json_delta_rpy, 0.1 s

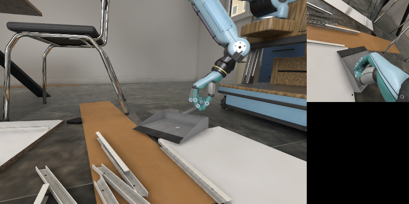R 718 57 119, 0 9 -100, 90 -44 -4, 0, tips 16 49 120, 22 57 122, 5 55 113, -9 34 97, -21 38 94. Camera 1074 550 262, -30 -93 -21, -95 30 0

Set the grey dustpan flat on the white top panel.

{"arm": {"position": {"x": -2.8, "y": -22.5, "z": 0.0}, "rotation": {"roll": -0.7, "pitch": 1.1, "yaw": -5.1}}}
